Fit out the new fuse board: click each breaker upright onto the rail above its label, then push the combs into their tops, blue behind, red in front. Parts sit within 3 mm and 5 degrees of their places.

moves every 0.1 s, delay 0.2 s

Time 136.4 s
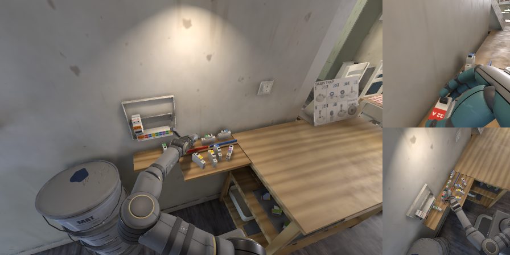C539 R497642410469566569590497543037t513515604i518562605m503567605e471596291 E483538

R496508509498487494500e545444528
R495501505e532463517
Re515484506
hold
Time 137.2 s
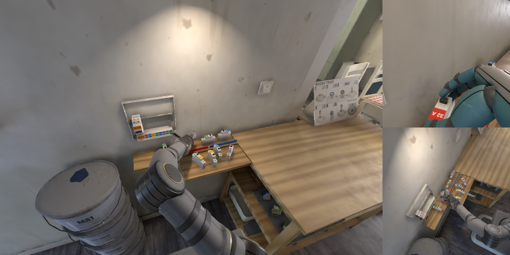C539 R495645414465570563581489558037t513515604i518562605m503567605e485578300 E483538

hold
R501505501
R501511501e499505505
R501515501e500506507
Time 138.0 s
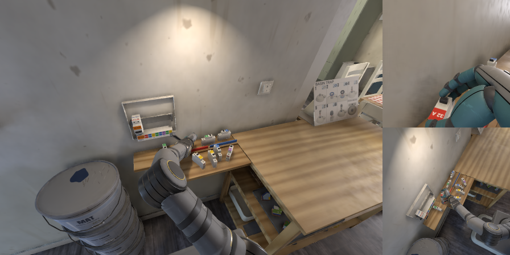C539 R495650414465570563581489558037t513515604i518562605m503567605e485579302 E483538

Rt500499500i500501500m500501500
Rt500499500i500502500m500501500
Rt500498500i500502500m500502500
Rt500498500i500503500m500502500
Rt500494500i500508500m500505500
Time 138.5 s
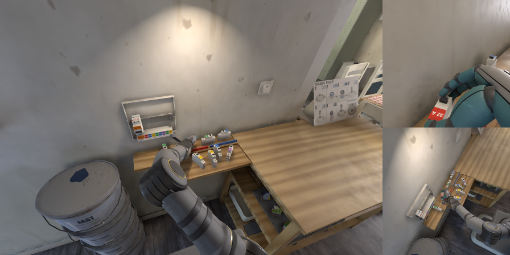C539 R495651414465569563581488557041t513513604i519564605m503570606e485580303 E483538

Rt500492500i499513500m500507500
Rt499493500i499513500m500505500
Ri498511499
Ri499505499
Ri500498500m501499500
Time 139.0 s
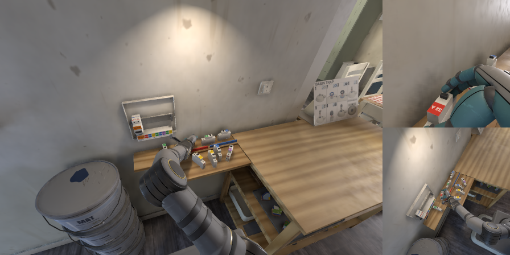C539 R495651414465569563581488557058t513505604i518577605m503576606e485580303 E483538

R501499500i500495501
R502497498
R503494496i500498500
R506489491
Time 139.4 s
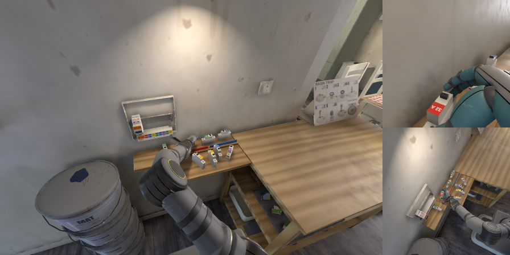C539 R495651414465569563581488557059t512504604i517576605m504575606e485580303 E483538

R508484486
R512478481
R513476479
R510482484
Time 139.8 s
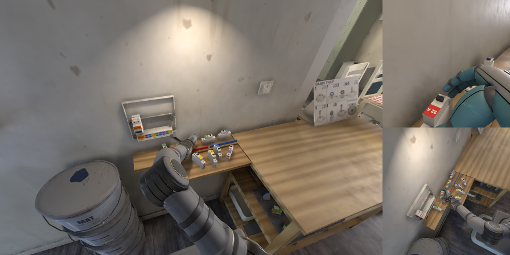C539 R496648411465569563581488557058t512504604i517575605m504575606e488575300 E483538

R506490490
hold
hold
hold
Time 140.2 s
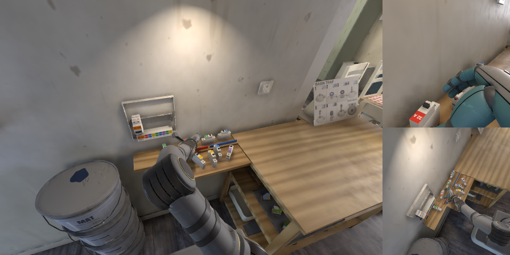C539 R499642406465569563581488557058t512504604i517575605m504575606e490570297 E483538

hold
R503497503495500498500
R503493506490501496500
R499490509487502494500
R492488510487503493500
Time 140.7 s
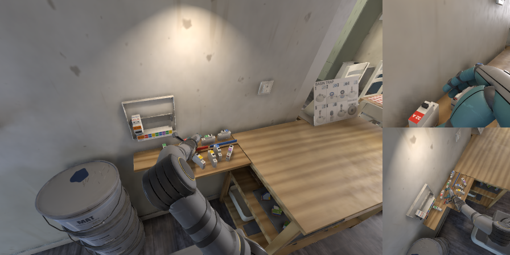C539 R500642406466571562581489557058t512504604i517575605m504575606e487572296 E483538

R488491510488505492500
R492498508488508491500
R496502506
R499503503495505495500
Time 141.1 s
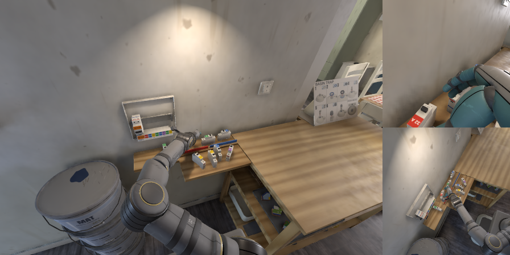C539 R498640409475582551583491555058t512504604i517575605m504575606e473593293 E483538

R501501501
hold
hold
hold
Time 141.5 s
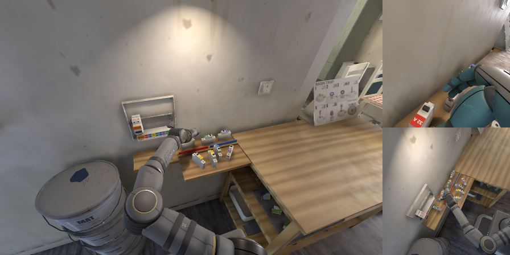C539 R498641410481585548585489552058t512504604i517575605m504575606e472599295 E483538

R498510506500501500500
R496519511499503500500
R495527515
R496528515499503500500t500503500i500497500m500497499
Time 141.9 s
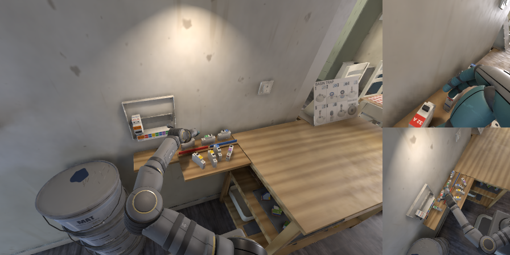C539 R497643411482585549585489551058t512504604i517575605m504575606e472601296 E483538

R497523513t500504500m500499499
R498517510t500508500i500494500m500498499
R498510506t500502500i500498500m500499500
Rt500499500i500501500
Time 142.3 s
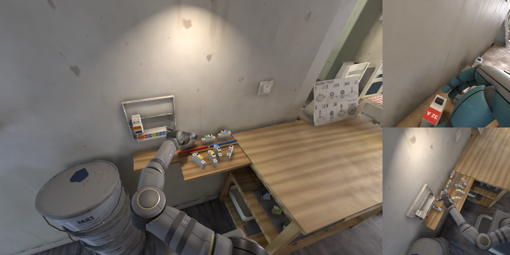C539 R496651415483586548587490549052t513508604i517571605m504573605e473607300 E483538

hold
Rt500502500i500496500m500497500
Rt500505500m500495500
Ri500495500
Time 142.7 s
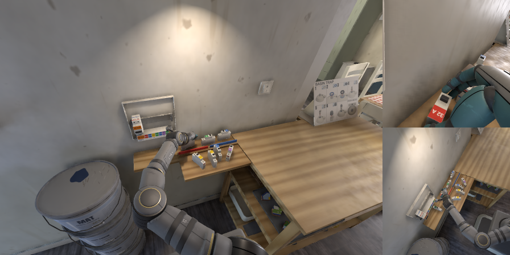C539 R496652416483586548587490549050t513509604i517571605m504572605e473607301 E483538

Ri501500500m500495500
Rt499504500m500495500
Rt499500500i500499500m499500500
Rt500506499i500495500m500499500
Rt500511498i499492499m500497499
Rt501513498i500491499m500495499
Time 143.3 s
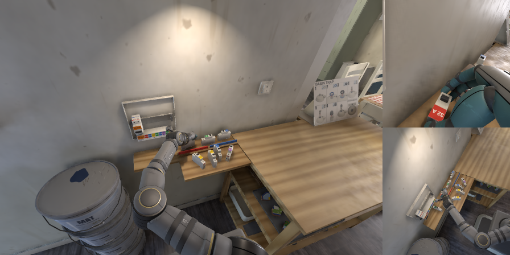C539 R496652416483586548587490549043t513512605i518568605m503568605e473607301 E483538

hold
Rt501513498i500490499m500494499
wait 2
R502495499502502508500
R503491498505505515500
R503486495507507521500e500479493
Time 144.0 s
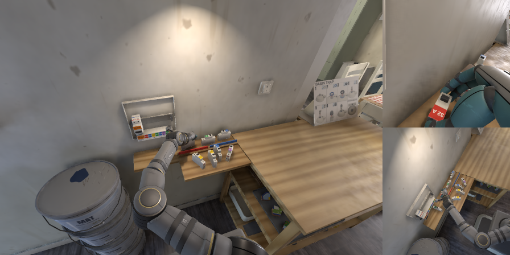C539 R496652416482586548587491549040t513513604i518566605m503566605e473607301 E483538

R504485492508508523500
R503485490508508524500
R504486489507508524500
R503489491505506518500
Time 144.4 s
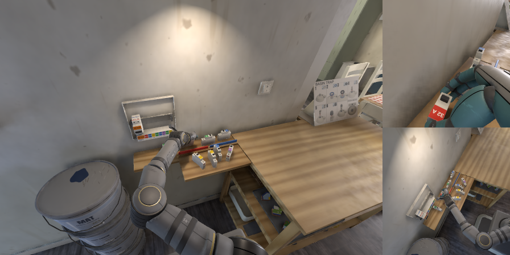C539 R496648414467576557590508542040t513513604i518566605m503566605e473600299 E483538

hold
hold
hold
hold
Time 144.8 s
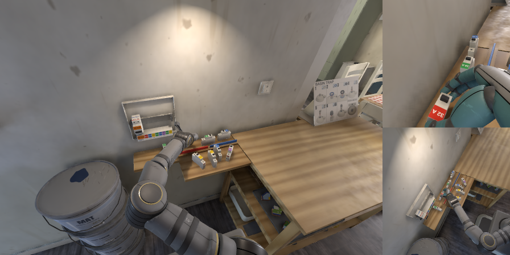C539 R496645412459567562590520538040t513513604i518566605m503566605e474594297 E483538

hold
Re503493500
Re508484502
Re512477504
R501497499501502503500e515472503
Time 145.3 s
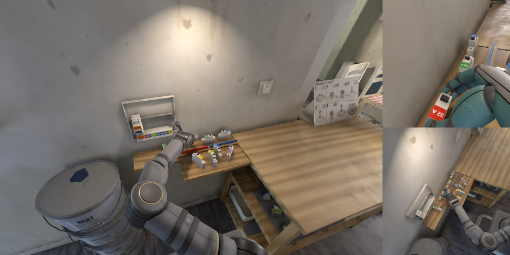C539 R496645412459567562590520538040t513513604i518566605m503566605e475592297 E483538

R500493494503504510500
R500489489505506517500
R500487485505508522500
R500486483505509524500
